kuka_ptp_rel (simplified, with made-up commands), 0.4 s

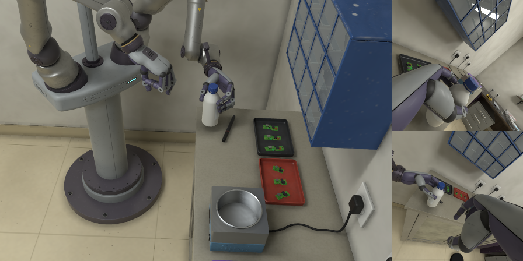R joints -27 20 97 -27 35 12, 539 -88 203, 2 0 -100, 89 46 1, 21, tips 16 21 137, 25 81 138, 5 36 98, -11 31 88. L joints -6 37 125 -26 -57 75, 612 72 123, 35 -92 -15, -93 -35 -1, 44, tips 16 -21 137, 25 -80 138, 6 -84 137, -15 -86 133. Camera 1283 -655 952, -51 50 -70, 67 74 5

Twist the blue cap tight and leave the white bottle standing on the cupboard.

R: PTP_REL {A1 3.30, A2 -3.05, A3 1.03, A4 3.34, A5 0.60, A6 -5.96}
R: GRIP(21.1)
L: PTP_REL {A1 -8.22, A2 7.69, A3 -14.81, A4 13.56, A5 7.17, A6 -3.82}
L: GRIP(29.4)
